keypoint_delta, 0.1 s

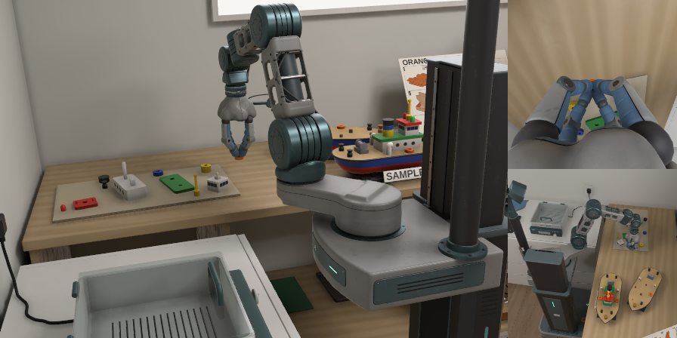R -65 471 1547, -1 100 0, -67 0 -74, 4, tips 0 -12 158, 12 0 159, 0 12 159, -11 0 159. Base. Camera 557, -1 32 95, 100 4 0

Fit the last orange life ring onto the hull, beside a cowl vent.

R552479522500501495503501505t500507497i489500495m500489495r511500495 B500500500
